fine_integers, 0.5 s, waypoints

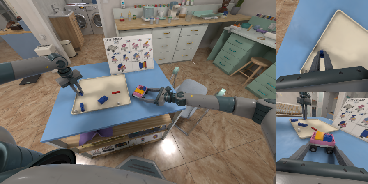R 594 68 821, 25 91 -34, 96 -26 0, 95. L 497 522 838, 1 0 -100, 91 -43 1, 15. Base. Head 12 49. Camera 131 17 1377, 64 13 -75, 20 -98 0
59396,6794,82073,-16914,-12887,-11800,9488,49655,52231,83845,26484,16819,63,1465,0,0,0,2018,8507

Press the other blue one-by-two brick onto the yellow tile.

59401,6829,81997,-16936,-12895,-11805,8498,50790,48633,86481,27491,15269,53,0,-6,19,-3,2010,8507
